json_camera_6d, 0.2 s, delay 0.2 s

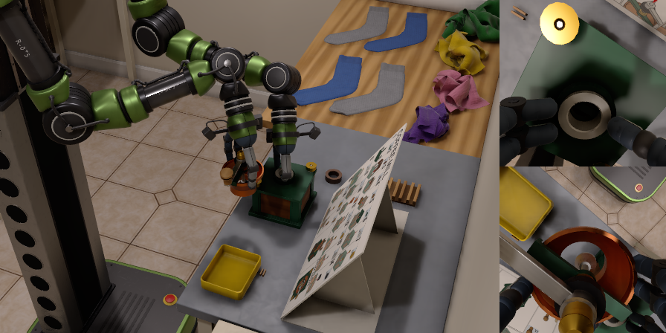R -15 4 1446, 1 77 63, -38 -58 72, 86, tips 0 -52 145, 12 51 147, -12 51 147. L 82 17 1571, 1 77 64, 7 64 -77, 39, tips 0 28 129, 12 -28 131, -12 -27 131. Camera 1116, -1 -77 -64
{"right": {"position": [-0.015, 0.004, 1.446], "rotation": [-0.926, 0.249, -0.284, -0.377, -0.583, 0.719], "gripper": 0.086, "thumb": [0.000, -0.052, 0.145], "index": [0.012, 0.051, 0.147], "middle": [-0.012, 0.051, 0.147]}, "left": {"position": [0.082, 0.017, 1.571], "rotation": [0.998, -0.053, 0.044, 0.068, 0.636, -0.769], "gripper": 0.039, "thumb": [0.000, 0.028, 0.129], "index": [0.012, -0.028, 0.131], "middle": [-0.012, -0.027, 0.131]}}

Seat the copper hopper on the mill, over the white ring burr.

{"right": {"position": [-0.015, 0.003, 1.446], "rotation": [-0.926, 0.248, -0.284, -0.377, -0.583, 0.720], "gripper": 0.071, "thumb": [0.000, -0.012, 0.139], "index": [0.012, 0.019, 0.143], "middle": [-0.012, 0.018, 0.143]}, "left": {"position": [0.083, 0.010, 1.566], "rotation": [0.998, -0.053, 0.044, 0.068, 0.636, -0.768], "gripper": 0.044, "thumb": [0.000, 0.032, 0.130], "index": [0.012, -0.031, 0.131], "middle": [-0.012, -0.031, 0.131]}}
